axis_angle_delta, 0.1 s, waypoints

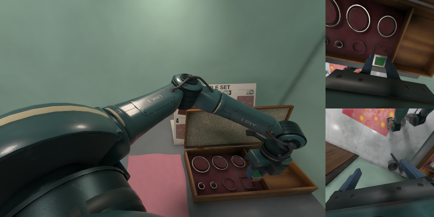R 276 -378 345, 0 0 -100, 0 100 0, 110. L 499 17 87, 0 0 -100, 79 -62 0, 33. Base. Head 47 37. Camera 88 64 569, 54 59 -60, 74 -68 0

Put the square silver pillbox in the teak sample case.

right position: 0.0 0.0 0.0
left position: 0.0 0.0 -2.0; rotation: 0.63 0.71 -0.31 0.1; gripper: 2.5
base: 0.1 0.0 0.0
head: -0.1 0.0
